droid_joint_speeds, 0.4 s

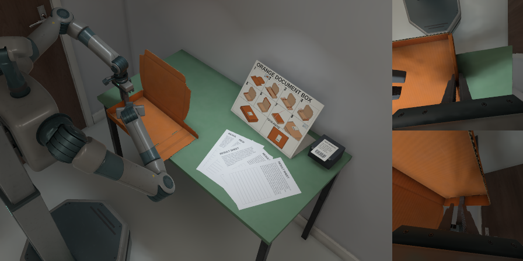R joints 34 28 -57 129 31 -64 21, 523 57 894, 46 68 -57, -83 56 1, 24. L joints 95 32 -121 107 85 -62 75, 561 164 819, 0 0 -100, 1 100 0, 9. Torso joints 712. Base. Camera -207 -1146 2223, 48 48 -74, 72 -70 1

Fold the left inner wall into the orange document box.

[-0.23, -0.72, -0.24, -0.24, -1.03, -0.51, 0.38, 0.81, 0.00, 0.00, 0.00, 0.00, 0.00, 0.00, 0.00, 1.00, 0.000, 0.000, 0.000, 0.000]
